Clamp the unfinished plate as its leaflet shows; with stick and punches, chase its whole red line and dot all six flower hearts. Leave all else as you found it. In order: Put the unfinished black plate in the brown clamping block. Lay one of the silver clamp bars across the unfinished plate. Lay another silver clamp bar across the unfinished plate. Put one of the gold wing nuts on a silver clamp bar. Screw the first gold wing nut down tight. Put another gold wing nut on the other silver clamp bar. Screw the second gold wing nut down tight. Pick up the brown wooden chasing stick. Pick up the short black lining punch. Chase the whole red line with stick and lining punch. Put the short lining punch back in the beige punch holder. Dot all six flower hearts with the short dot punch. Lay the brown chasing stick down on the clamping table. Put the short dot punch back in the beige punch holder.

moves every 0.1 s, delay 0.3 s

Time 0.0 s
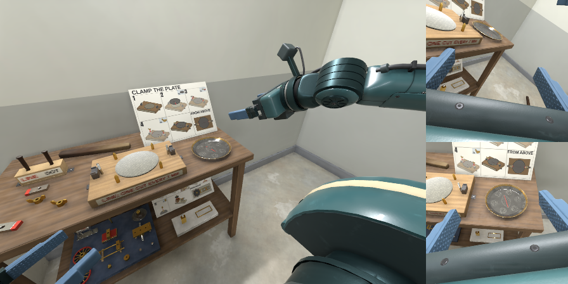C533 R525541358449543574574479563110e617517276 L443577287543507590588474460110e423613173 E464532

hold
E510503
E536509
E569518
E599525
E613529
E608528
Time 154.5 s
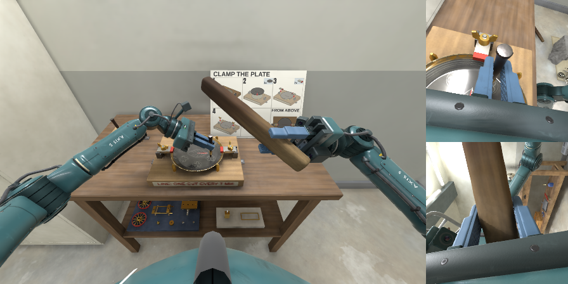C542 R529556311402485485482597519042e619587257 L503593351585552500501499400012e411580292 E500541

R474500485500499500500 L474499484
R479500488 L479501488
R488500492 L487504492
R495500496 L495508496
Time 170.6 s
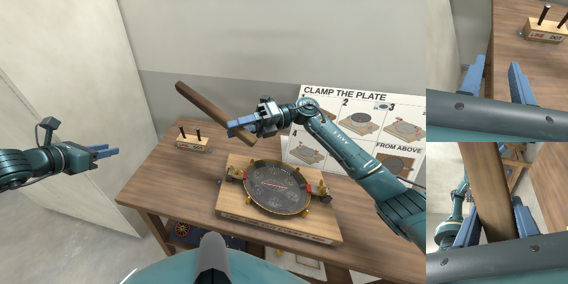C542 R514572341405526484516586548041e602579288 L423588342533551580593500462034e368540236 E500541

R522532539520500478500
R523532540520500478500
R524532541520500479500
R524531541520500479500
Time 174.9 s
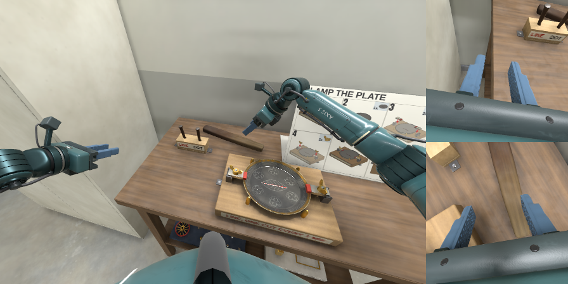C542 R536593375456585529555499584064e601562296 L423588342533551580593500462034e368540236 E500541

R500500500
hold
hold
hold
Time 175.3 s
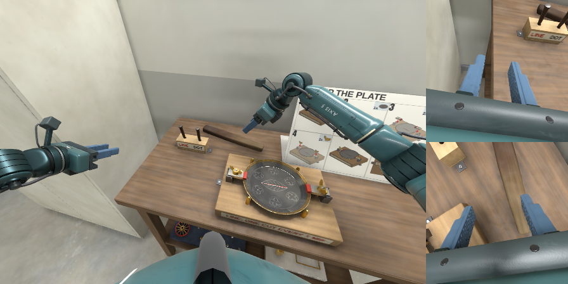C542 R536592374456585529555500584064e601562296 L423588342533551580593500462034e368540236 E500541

hold
hold
hold
hold
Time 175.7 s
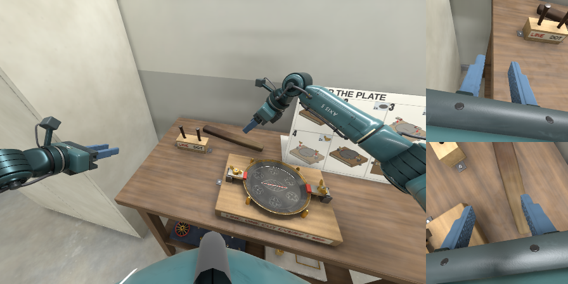C542 R536592374456585529555500584064e601562296 L423588342533551580593500462034e368540236 E500541

hold
hold
hold
hold
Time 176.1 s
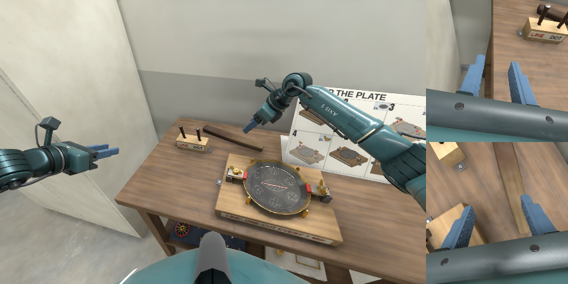C542 R536592374456585529555500584064e601562296 L423588342533551580593500462034e368540236 E500541

done
